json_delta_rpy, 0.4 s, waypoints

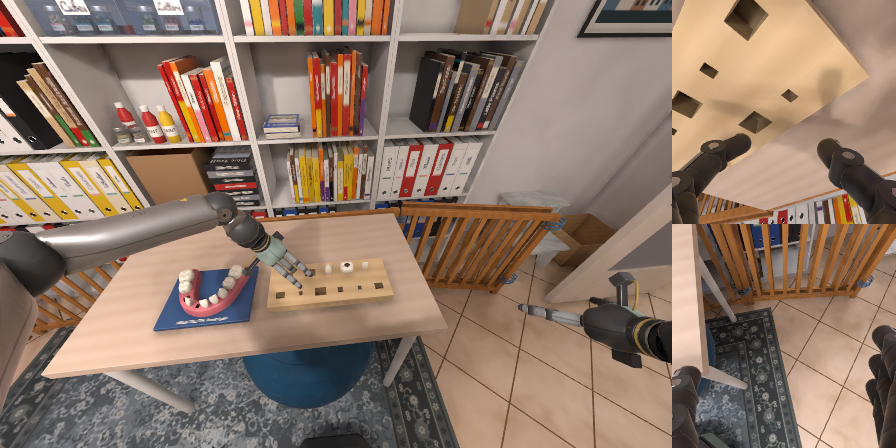R 356 -529 962, 67 -14 -73, -15 -99 5, 126, tips 0 -75 145, 23 74 147, 0 74 147, -23 74 147. L 628 122 852, 26 -30 -92, 76 65 0, 51, tips 0 35 145, 23 -101 131, 0 -33 147, -23 -102 129. Base. Camera 137 -7 1442, 75 -5 -66, -7 -100 0

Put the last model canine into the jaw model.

{"right": {"position": {"x": 0.1, "y": -0.3, "z": -0.1}, "rotation": {"roll": 0.0, "pitch": -0.1, "yaw": 0.0}}, "left": {"position": {"x": 16.0, "y": -136.2, "z": -18.6}, "rotation": {"roll": 0.2, "pitch": 0.8, "yaw": -27.6}, "grip": 0.41, "thumb": {"thumb_x": 0.0, "thumb_y": -1.8, "thumb_z": 0.0}, "index": {"index_x": 0.0, "index_y": -2.7, "index_z": -2.6}, "middle": {"middle_x": 0.0, "middle_y": 1.9, "middle_z": 0.0}, "ring": {"ring_x": 0.0, "ring_y": -0.2, "ring_z": 0.4}}, "base": {"forward": 0.0, "left": 0.1, "turn_left": 0.0}}
